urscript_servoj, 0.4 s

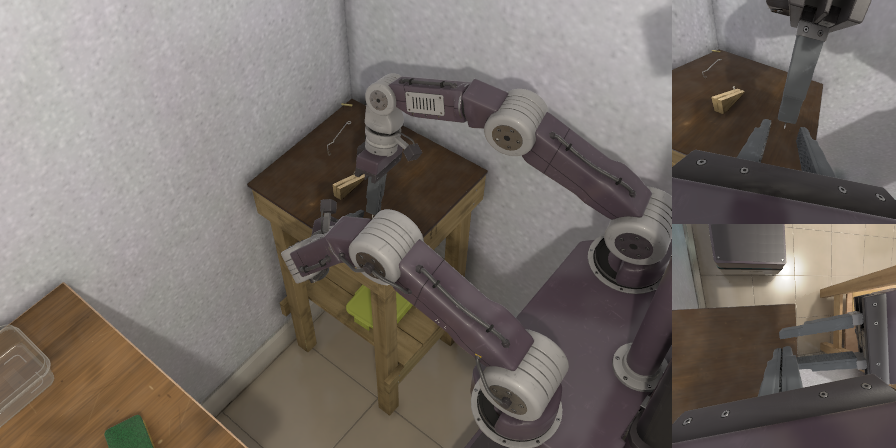R joints -11 53 51 16 76 -3, 540 -17 872, -5 27 -96, -17 95 27, 1. L joints 5 54 87 73 65 45, 536 4 847, 15 -85 -50, -98 -17 0, 40. Torso joints 541. Camera -143 733 2053, 47 -43 -77, -74 -66 -8
servoj([-0.2004, 0.9269, 0.8908, 0.2859, 1.3265, -0.0437]) # right
rq_move(253) # right
servoj([0.0893, 0.9382, 1.5120, 1.2786, 1.1262, 0.7805]) # left
rq_move(162) # left
set_torso([0.541])

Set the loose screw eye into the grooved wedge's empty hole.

servoj([-0.1993, 0.9305, 0.8824, 0.2838, 1.3341, -0.0647]) # right
rq_move(255) # right
servoj([0.1050, 0.9392, 1.5143, 1.2691, 1.1354, 0.7746]) # left
rq_move(137) # left
